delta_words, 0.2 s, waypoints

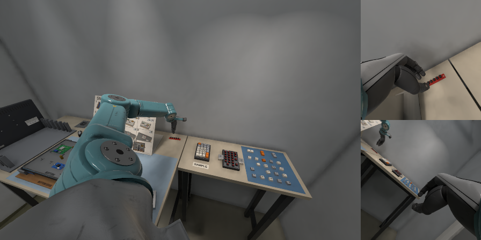R 330 474 -61, 14 82 55, 21 -57 79, 13, tips 15 27 125, 16 67 126, 6 44 74. L -45 513 687, -1 100 -4, -1 -4 -100, 22, tips 15 -28 125, 21 -65 125, 4 -65 125. Base. Head 60 32. Camera 598, 0 53 85, 100 0 0

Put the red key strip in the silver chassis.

R right 0 close 1t500500500i500500500m500500500 L right 3 down 36 away 23 cw 9 tipright 1t500500500i500499500m500500500 B500500500
